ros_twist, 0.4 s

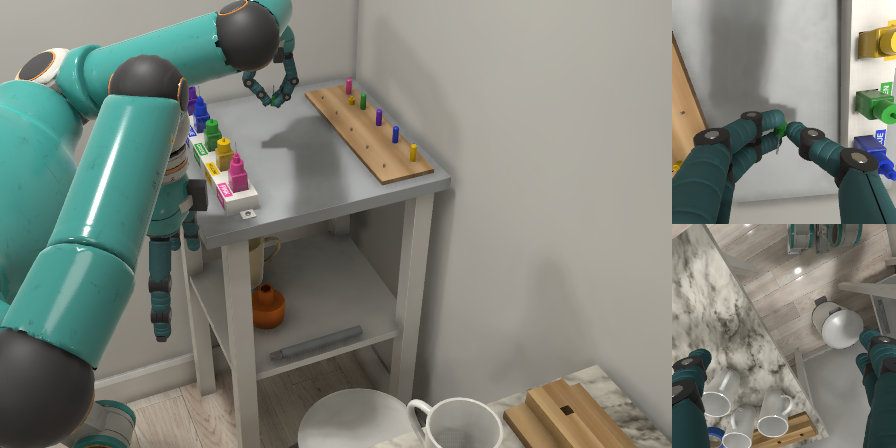R 331 -184 241, 0 0 -100, 0 100 0, 126, tips 0 -75 146, 12 74 147, -12 74 147. L 394 471 119, 1 -1 -100, -97 -23 -1, 2, tips 0 10 145, 12 -8 146, -12 -9 147. Base. Camera 504 -875 847, 1 80 -60, 100 0 2

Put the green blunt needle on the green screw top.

right_twist: {linear: {x: 0.000, y: 0.000, z: 0.000}, angular: {x: 0.00, y: 0.00, z: 0.00}}
right_gripper: {position: 0.126}
right_thumb: {thumb_x: 0.000, thumb_y: 0.000, thumb_z: 0.000}
right_index: {index_x: 0.000, index_y: 0.000, index_z: 0.000}
right_middle: {middle_x: 0.000, middle_y: 0.000, middle_z: 0.000}
left_twist: {linear: {x: -0.210, y: -0.070, z: 0.009}, angular: {x: 0.00, y: -0.01, z: 0.31}}
left_gripper: {position: 0.000}
left_thumb: {thumb_x: 0.000, thumb_y: 0.000, thumb_z: 0.000}
left_index: {index_x: 0.000, index_y: 0.000, index_z: 0.000}
left_middle: {middle_x: 0.000, middle_y: 0.000, middle_z: 0.000}
cmd_vel: {linear: {x: 0.000, y: 0.000}, angular: {z: 0.000}}
